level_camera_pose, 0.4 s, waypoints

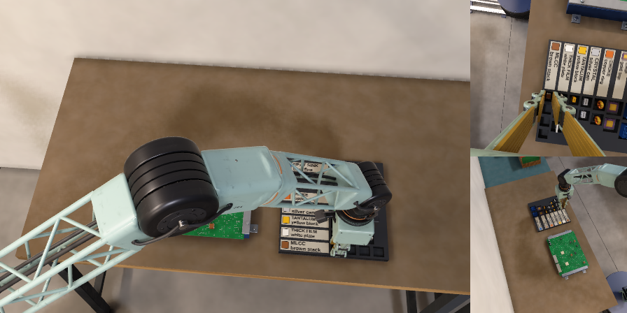R 261 1321 481, 0 100 0, 8 0 100, 20. Base. Camera 2223, -1 87 49, 100 1 0
R565830370500600500508500600020 B500500500

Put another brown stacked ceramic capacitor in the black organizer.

R561821371
